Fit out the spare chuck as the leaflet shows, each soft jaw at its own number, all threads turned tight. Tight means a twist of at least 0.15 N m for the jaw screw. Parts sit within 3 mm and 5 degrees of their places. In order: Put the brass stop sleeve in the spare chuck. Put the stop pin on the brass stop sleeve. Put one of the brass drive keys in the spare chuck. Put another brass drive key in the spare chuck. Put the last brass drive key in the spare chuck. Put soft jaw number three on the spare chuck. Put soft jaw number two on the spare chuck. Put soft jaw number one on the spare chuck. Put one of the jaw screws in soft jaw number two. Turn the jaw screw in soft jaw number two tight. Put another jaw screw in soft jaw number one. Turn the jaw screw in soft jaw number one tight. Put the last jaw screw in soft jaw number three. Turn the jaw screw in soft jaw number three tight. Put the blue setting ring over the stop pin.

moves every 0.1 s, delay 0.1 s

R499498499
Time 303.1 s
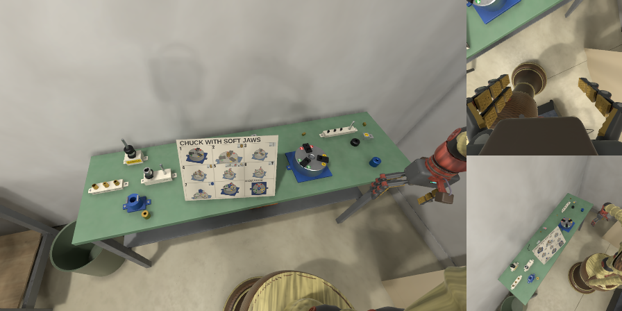C554 R631664322500600499598500479132e570539258

B502499500
B506496500
B512492500
B518488500
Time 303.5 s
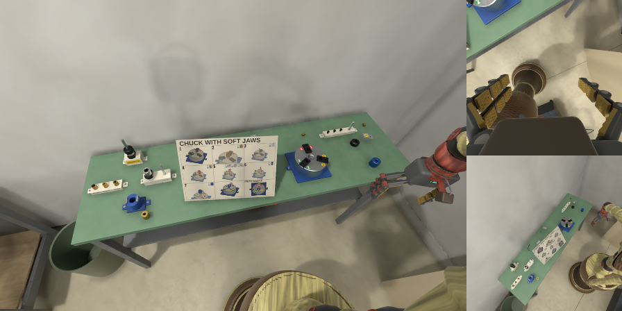C554 R631664323500600500598500479132e571539259

B524485500
B529481501
B534478501
B538475501
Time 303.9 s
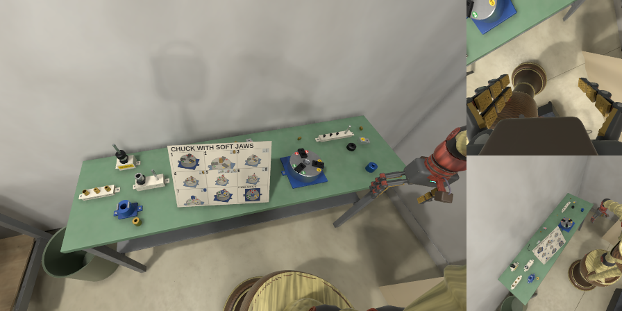C554 R631664323500600499598500479132e571539258

B542473500
B544472500
R500499499 B545471501
B546470501
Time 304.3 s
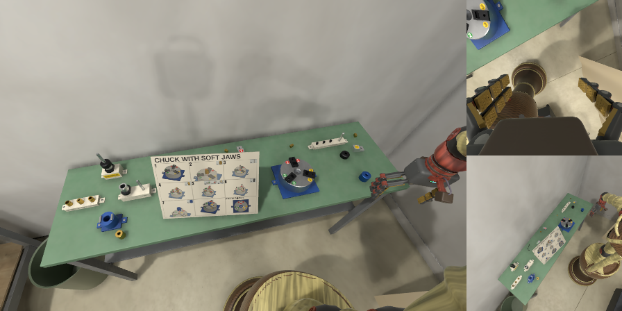C554 R631664323500600499598500479132e570539258

B546470501
B544471500
B542473501
B539475501
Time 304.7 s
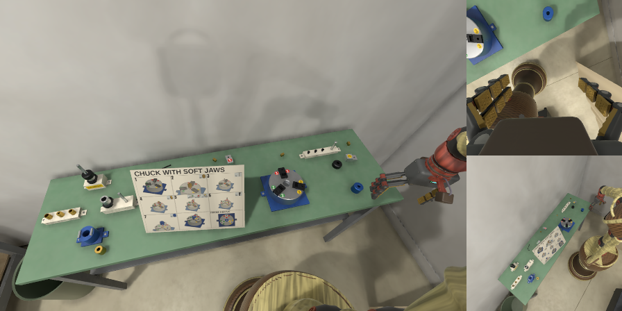C554 R630664322500600499598500479132e569539257

B535478501
B530481500
B525484500
B519487500
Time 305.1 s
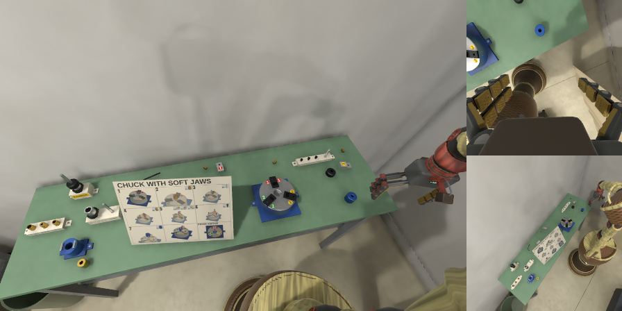C554 R630664322500600499598500479132e569539257

B513491500
B507496500
hold
hold
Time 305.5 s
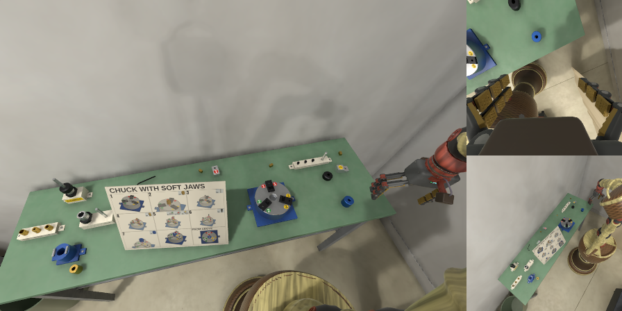C554 R630664322500600499598500479132e569539257

hold
hold
hold
B500500506
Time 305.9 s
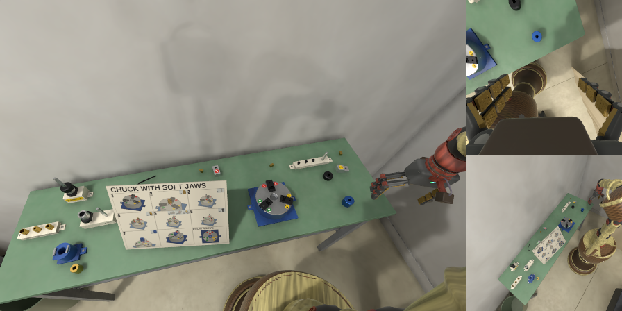C554 R631664323500600499598500479132e570539258

B500500519
B500500536
B500500551
B500500564
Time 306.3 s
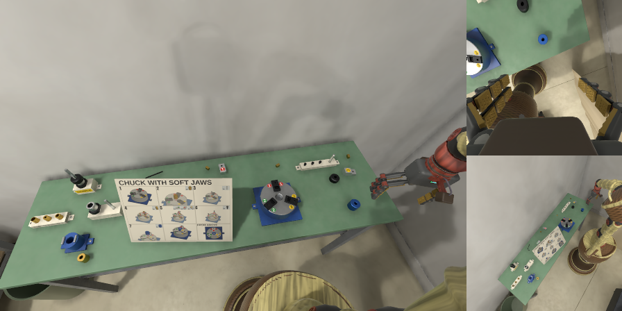C554 R630664323500600499598500479132e570539258

R498498499 B500500572
B500500575
B500500573
B500500566
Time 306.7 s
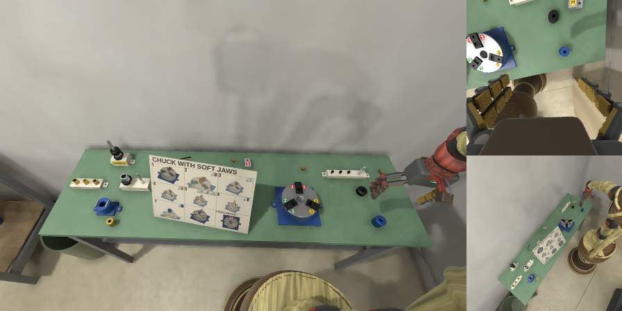C554 R631664322500600499598500479132e570539257

B500500554
B500500538
B500500520
hold
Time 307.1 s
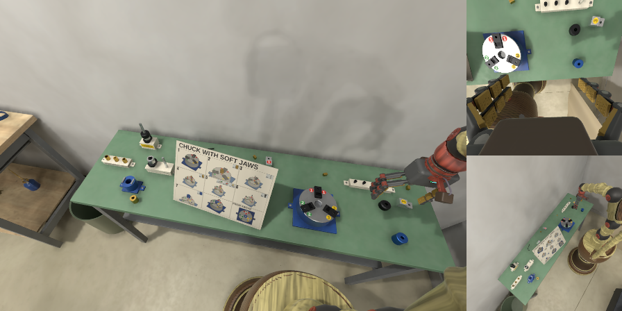C554 R631664322500600499598500479132e570539257

hold
hold
hold
hold
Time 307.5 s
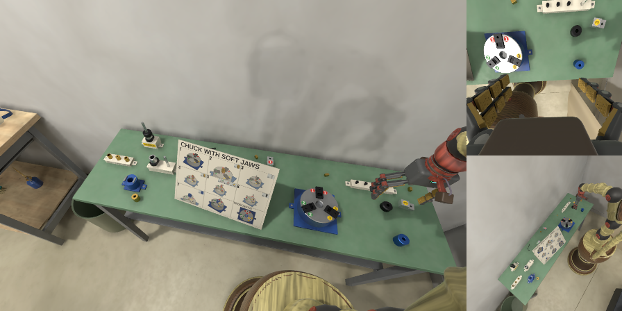C554 R631664322500600499598500479132e570539258

R487499501500500500460
R473500503500500500460
R454502505500500500460
R443502506
R434503507
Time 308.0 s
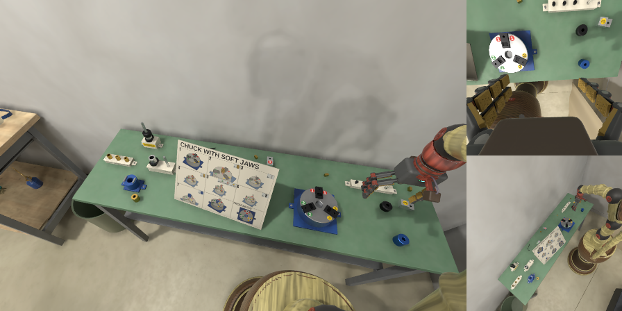C554 R618665324500600499598499479132e562537255

R432503508
R431504508
R432504508
R432504508
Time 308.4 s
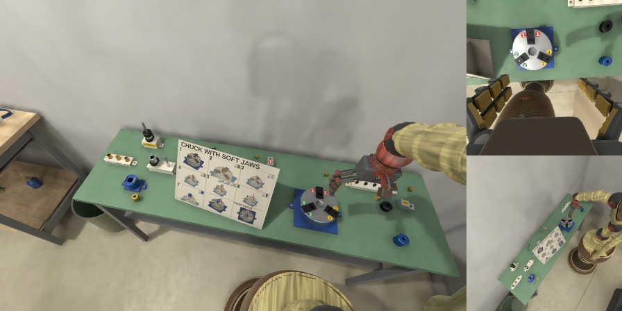C554 R592667328502600499598498479130e555536250

R432504508501499502460
R431504508501499502460
R431504508500500502460
R432504508500500502460
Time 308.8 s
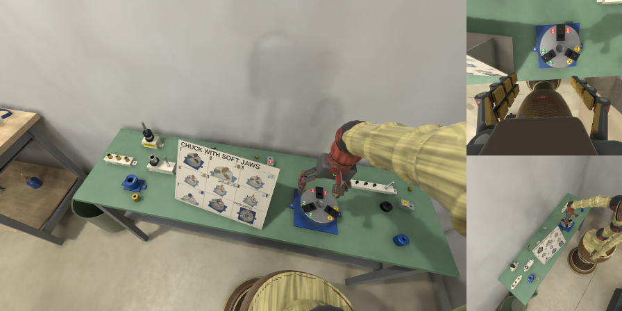C554 R565669331502600499598498479098e551536249

R432504508500500502460
R432504508501500503463
R432504507
R432503507
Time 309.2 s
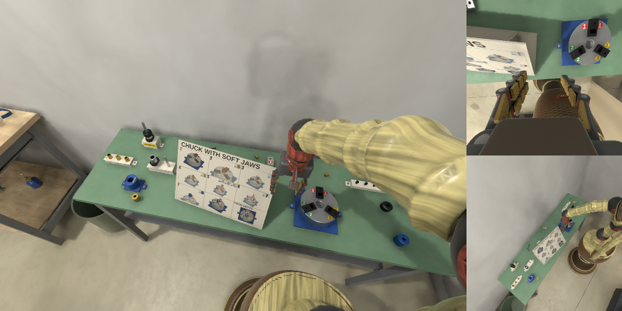C554 R538671335502600500598498479062e546537254

R432503508500499502500
R432504508
R432504508
R432504508
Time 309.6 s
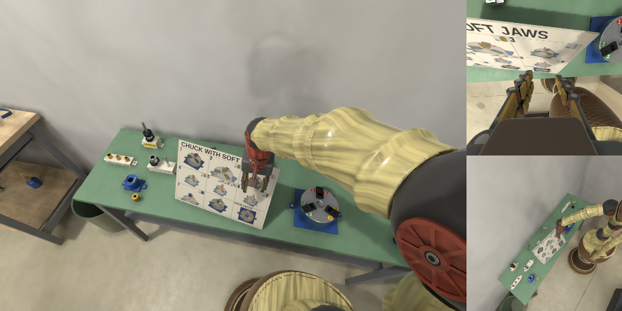C554 R512673338502600499598498479048e538539262

R432503508
R433503508
R433503508
R433504508
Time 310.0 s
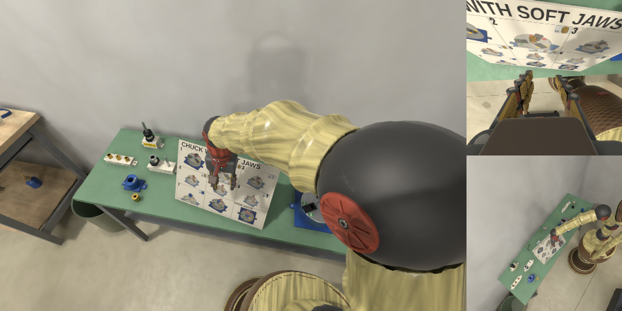C554 R485675342501600500598498479048e527544270

R432504508
R432503508
R432503508
R432504508
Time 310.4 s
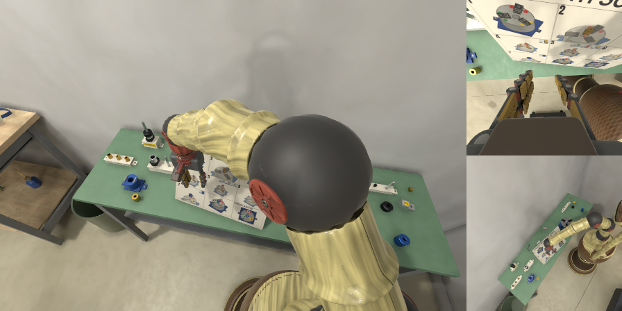C554 R458677345501600500598499479048e513551278

R432503509
R432503509
R432504508
R433506507
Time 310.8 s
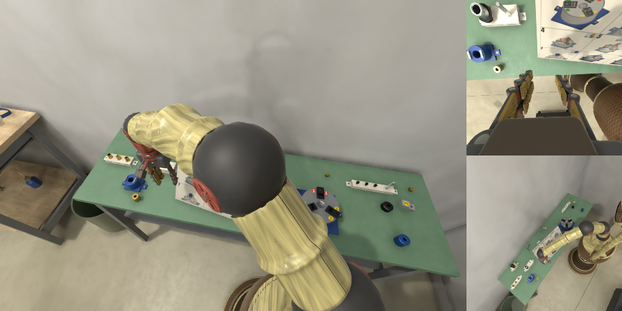C554 R431679349501600500598499479048e497562285

R434508508
R436515508
R440525508
R448539506
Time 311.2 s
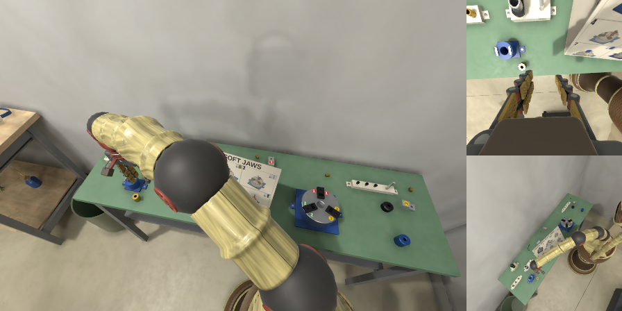C554 R405684352501600500598499479048e480579291

R458549505
R472556503
R484554502501499502500
R495545500
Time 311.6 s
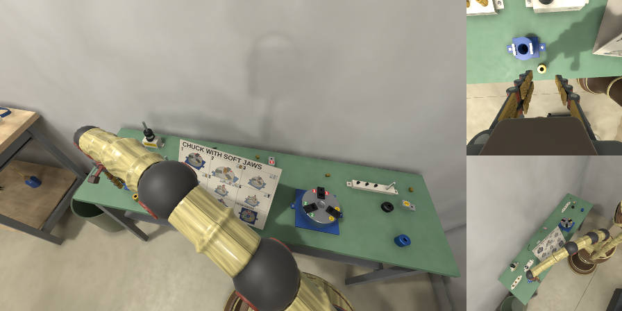C554 R390704354501600499598498479048e470599295

R499531500
R501515500
hold
R501499499
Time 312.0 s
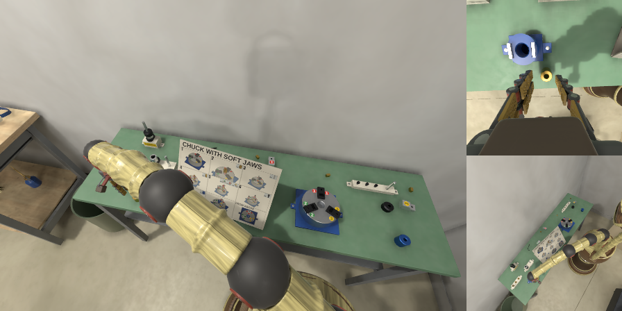C554 R389715354500600500598500480048e468604296

R502499498500500500500
hold
R501498499
hold
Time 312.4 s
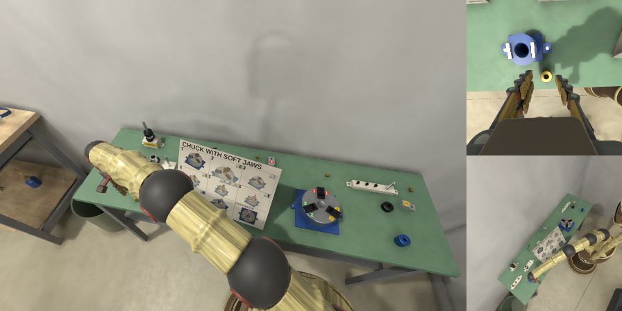C554 R389715354500600500598500480048e468604296

R502503498
R504511495
R505517494
R504517495
R502512497
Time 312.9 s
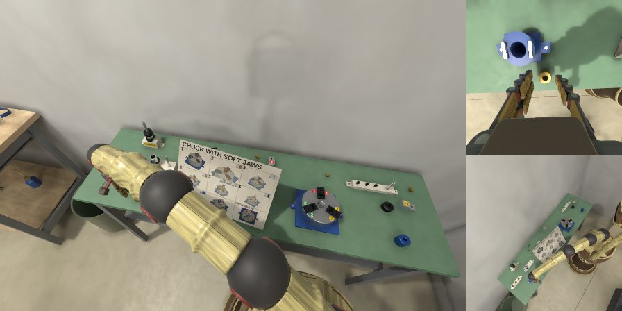C554 R390721353500600500598500480048e468606296

R501505498
hold
hold
hold
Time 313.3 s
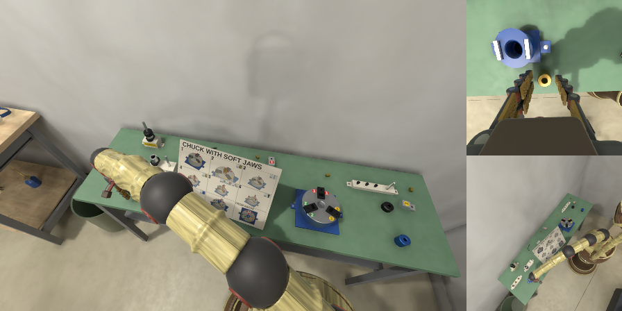C554 R390723353500600500598500480048e467607296

hold
hold
R502497498
R502496497
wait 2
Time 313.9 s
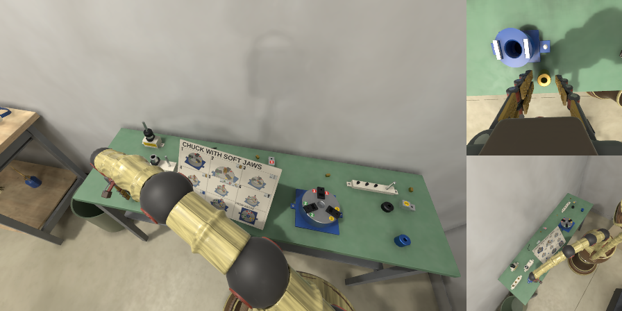C554 R390723352500600500598500480048e468606296

hold
R501498499500500500470
hold
hold
hold
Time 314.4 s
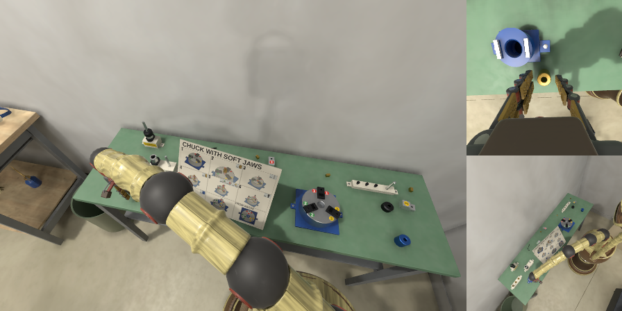C554 R390723352500600500598500480047e467607296

hold
hold
R501498498
hold
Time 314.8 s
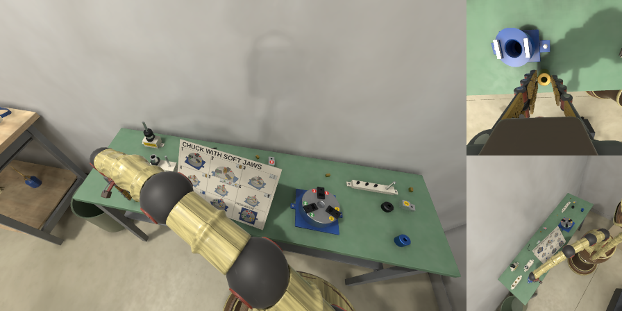C554 R390723352500600500598500480029e467607296

R501495498
R502485498
R504472497
R510456493
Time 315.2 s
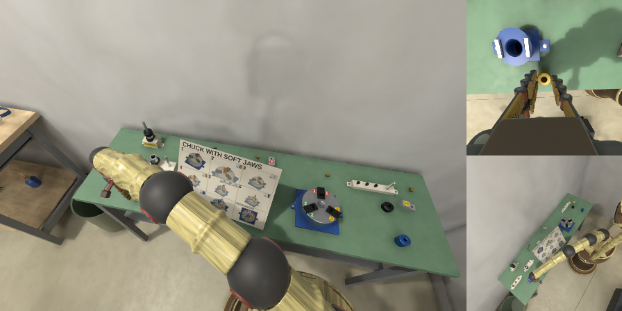C554 R391718352500600500598500480029e469603295

R520448486
R533450478
R546460471
R554474466
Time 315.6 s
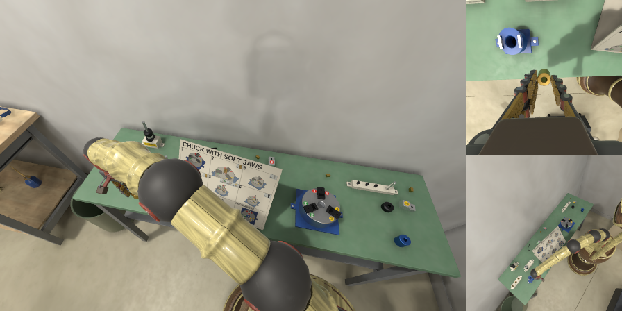C554 R402701345499600500598501480029e479581288

R557484464
R558493463
R558497463
R559499462
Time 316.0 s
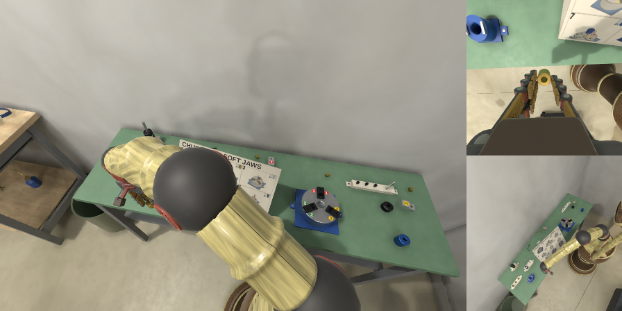C554 R424697331499600500598501480029e492564279

R560499462
R560498462
R560498463
R561499465
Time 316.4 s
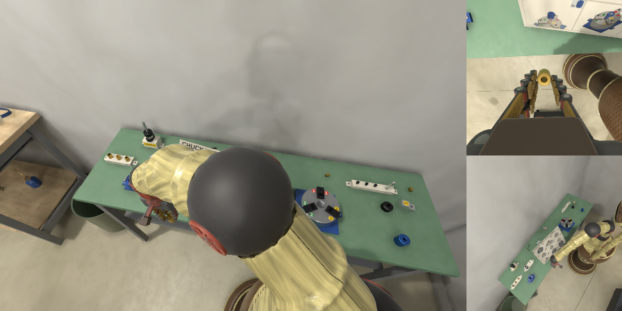C554 R447697317499600500598501480029e506553270

R562499468
R564499473
R566499477e533484484
R568499483e533486486
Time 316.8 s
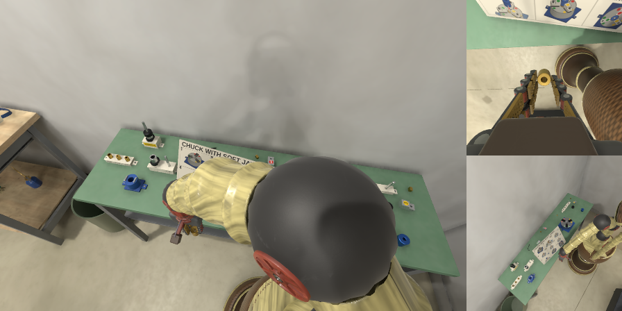C554 R471698306499600500598501480029e521546262

R569498488
R569499494
R570499499
R569499505
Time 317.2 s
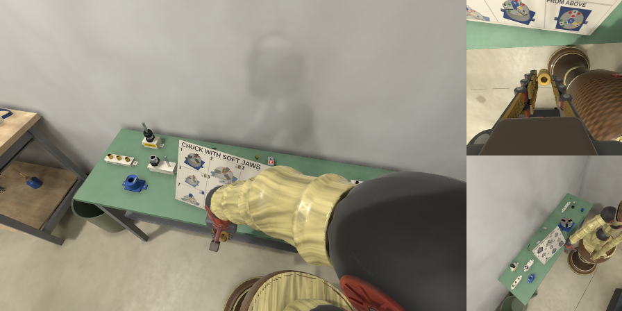C554 R498698303498600499598501481029e535542256

R569498511501501498500
R568498516
R567498520501500498500
R566499524
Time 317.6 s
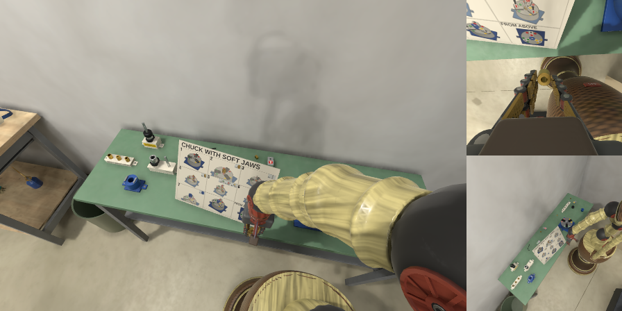C554 R524698309498600500598502480029e543541254

R566499527
R565498529
R565498529
R565498528
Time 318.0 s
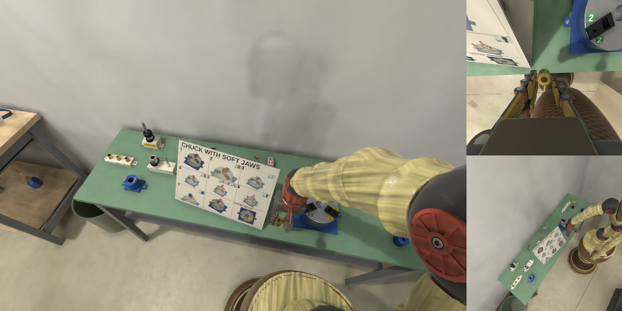C554 R549698320498600500598502480029e550543260

R565498528
R565498528
R565500528
R562502526
